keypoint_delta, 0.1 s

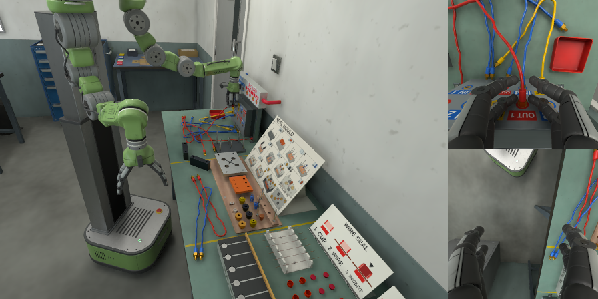R -241 568 678, 0 100 0, 93 0 36, 126, tips 18 -74 147, 18 74 147, -18 74 147, -18 -74 147. L 84 613 1548, -3 100 -1, -25 0 97, 16, tips 18 17 146, 18 -16 146, -18 -17 146, -18 17 146. Base. Camera 756, 3 52 85, 100 -6 0

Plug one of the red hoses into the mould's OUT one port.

R501500500 L499499500498501508503501491t500503500i500495500m500497500r500504500 B500500500
